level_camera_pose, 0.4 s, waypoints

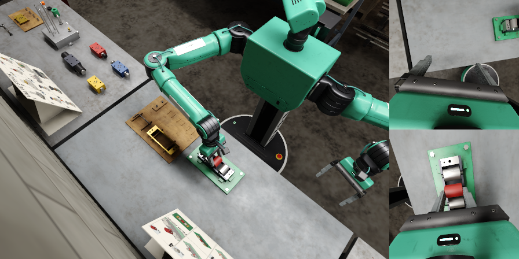R 117 1015 445, 22 95 -21, -69 0 -73, 43. L 518 888 278, -45 86 -25, -48 0 88, 110. Base. Camera 1084, 2 86 50, 100 -2 0
R529754361522595479431500427043 L629722319455586475452500588110 B500500500

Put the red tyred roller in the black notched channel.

R529758361522595479431500427034
